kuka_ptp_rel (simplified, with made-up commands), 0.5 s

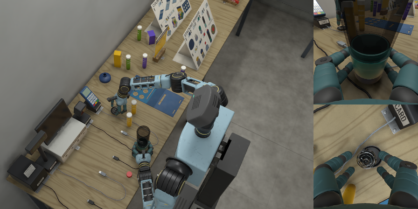R joints 56 25 -71 53 72 -62 57, 595 -177 45, 14 21 -97, 83 -56 0, 50, tips 19 -34 130, 19 32 131, -19 32 131, -19 -32 131. L joints -5 30 -56 96 22 7 81, 346 -38 42, 56 -78 -26, -81 -58 0, 58, tips 19 43 130, 19 -31 131, -19 -31 131, -19 44 131. Torso joints 861. Base. Camera -7 694 1737, 20 -51 -84, -88 -47 7

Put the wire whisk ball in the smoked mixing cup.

R: PTP_REL {A1 0.21, A2 -0.62, A3 -1.26, A4 -1.60, A5 1.13, A6 1.15, A7 -0.75}
R: GRIP(55.0)
L: PTP_REL {A1 0.00, A2 -0.03, A3 -0.01, A4 -0.06, A5 -0.01, A6 0.04, A7 -0.01}
L: GRIP(43.1)
